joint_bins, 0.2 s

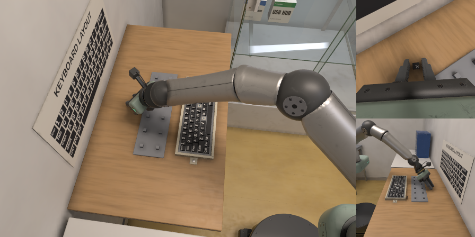R joints 40 62 22 68 120 -15 45, 746 -384 870, 59 -32 -74, -48 -88 0, 27. Torso joints 520. Base. Camera 514 108 1652, 7 -49 -87, -99 -13 -1

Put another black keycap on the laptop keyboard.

128 128 128 128 128 128 128 62 128 128 128 128
